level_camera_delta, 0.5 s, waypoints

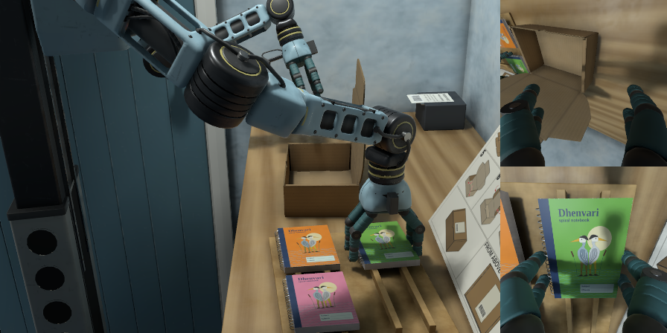R 205 575 923, 0 100 0, 100 0 7, 96, tips 18 -57 131, 19 55 132, -19 55 131, -19 -57 132. L 122 434 1382, 28 86 -44, 6 44 90, 112, tips 19 66 132, 19 -66 131, -19 -66 131, -19 66 131. Base. Camera 610, -2 40 91, 100 5 0

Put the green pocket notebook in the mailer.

R500436500500500500485t500513502i500478502m500477502r500522502 L500500500t500500500i500500500m500500500r500500500 B500500500
